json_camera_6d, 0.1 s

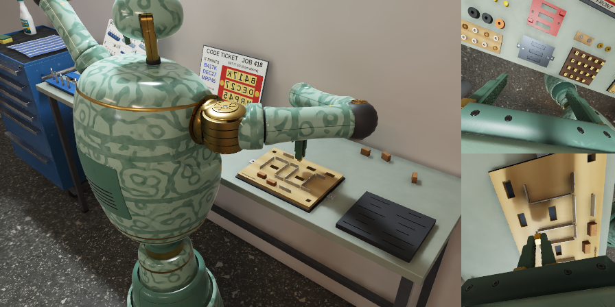R 229 3 1341, 4 84 55, -65 44 -62, 11. L -340 -410 1515, 4 84 54, 83 27 -49, 110. Base. Camera 1692, -3 -84 -54
{"right": {"position": [0.229, 0.003, 1.341], "rotation": [0.757, 0.333, -0.562, -0.652, 0.436, -0.620], "gripper": 0.011}, "left": {"position": [-0.340, -0.410, 1.515], "rotation": [0.559, -0.462, 0.688, 0.828, 0.274, -0.489], "gripper": 0.110}, "base": [0.000, 0.000, 0.000]}

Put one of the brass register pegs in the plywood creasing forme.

{"right": {"position": [0.231, 0.035, 1.292], "rotation": [0.756, 0.331, -0.564, -0.653, 0.427, -0.625], "gripper": 0.000}, "left": {"position": [-0.340, -0.410, 1.514], "rotation": [0.559, -0.463, 0.688, 0.828, 0.276, -0.488], "gripper": 0.110}, "base": [0.000, 0.000, 0.000]}
